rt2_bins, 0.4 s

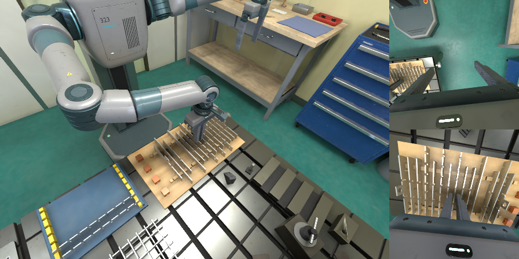R 623 15 58, 0 0 -100, -4 -100 0, 13. L 480 449 300, 0 0 -100, 0 100 0, 128. Base. Camera 907 -340 662, -42 48 -77, 69 72 8

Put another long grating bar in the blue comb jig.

0 128 127 120 128 128 128 230 128 128 128 128 128 128 0 128 128 128
